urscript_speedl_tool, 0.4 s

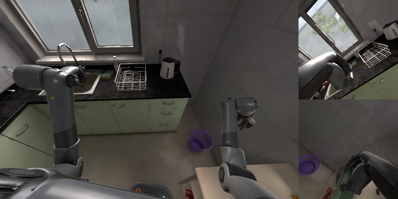R 555 600 327, -14 98 -14, 99 14 3, 52, tips 17 13 123, 27 81 124, 6 81 125, -13 40 67. L -346 332 429, -5 94 34, 9 34 -94, 14, tips 16 -31 123, 25 -62 124, 6 -62 124, -13 -40 66. Base. Camera 738, 0 73 68, 100 0 0

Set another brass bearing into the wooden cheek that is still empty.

speedl(in_tool([-0.302, 0.178, 0.038, -0.26, -0.18, 0.77]), a=5) # right
rq_move(117) # right
set_thumb([0.000, 0.000, 0.000]) # right
set_index([0.000, 0.000, 0.000]) # right
set_middle([0.000, 0.000, 0.000]) # right
set_ring([0.000, 0.000, 0.000]) # right
speedl(in_tool([0.000, 0.000, 0.000, 0.00, 0.00, 0.00]), a=5) # left
rq_move(217) # left
set_thumb([0.000, 0.000, 0.000]) # left
set_index([0.000, 0.000, 0.000]) # left
set_middle([0.000, 0.000, 0.000]) # left
set_ring([0.000, 0.000, 0.000]) # left
set_base([0.000, 0.000, 0.000])
